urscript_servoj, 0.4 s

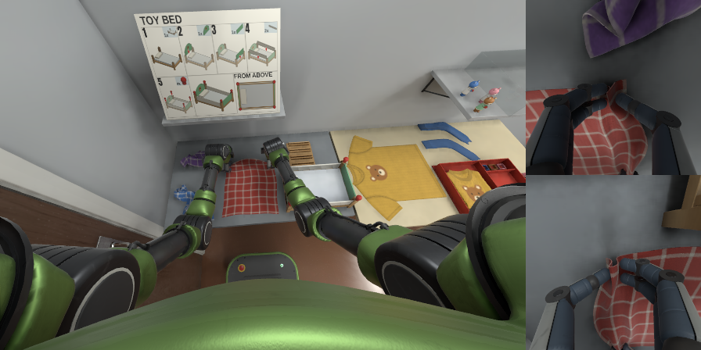R joints -16 22 62 -10 -47 -163, 638 -71 16, -3 0 -100, -100 -7 3, 11, tips 0 -12 139, 12 17 143, -12 16 143. L joints -7 17 69 6 -48 170, 629 150 16, -2 1 -100, 97 -24 -2, 11, tips 0 12 139, 12 -17 143, -12 -16 143. Torso joints 667. Base. Camera 100 -3 893, 47 -3 -88, -6 -100 0
servoj([-0.2845, 0.3836, 1.0866, -0.1747, -0.8178, -2.8533]) # right
rq_move(232) # right
set_thumb([0.000, -0.012, 0.139]) # right
set_index([0.012, 0.017, 0.143]) # right
set_middle([-0.012, 0.016, 0.143]) # right
servoj([-0.1157, 0.2998, 1.2077, 0.1036, -0.8365, 2.9722]) # left
rq_move(233) # left
set_thumb([0.000, 0.012, 0.139]) # left
set_index([0.012, -0.017, 0.143]) # left
set_middle([-0.012, -0.016, 0.143]) # left
set_torso([0.667])
set_base([0.000, 0.000, 0.0000])

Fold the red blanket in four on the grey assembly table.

servoj([-0.2840, 0.3776, 1.0948, -0.1736, -0.8209, -2.8547]) # right
rq_move(167) # right
set_thumb([0.000, -0.031, 0.146]) # right
set_index([0.012, 0.030, 0.147]) # right
set_middle([-0.012, 0.030, 0.147]) # right
servoj([-0.1130, 0.3009, 1.2067, 0.1058, -0.8475, 2.9700]) # left
rq_move(167) # left
set_thumb([0.000, 0.032, 0.146]) # left
set_index([0.012, -0.030, 0.147]) # left
set_middle([-0.012, -0.030, 0.147]) # left
set_base([0.000, 0.000, 0.0001])
